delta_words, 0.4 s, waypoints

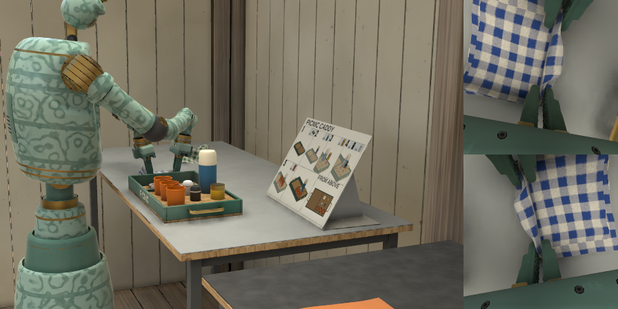R -215 540 2448, -19 98 -7, -39 -1 92, 7. L -307 540 2409, 19 98 7, 38 0 -93, 8. Base. Camera 556, 0 19 98, 100 0 0

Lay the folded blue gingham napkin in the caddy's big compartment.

R left 1 away 2 tipaway 0 close 2 L left 1 up 1 away 2 tipaway 0 open 1 B500500500
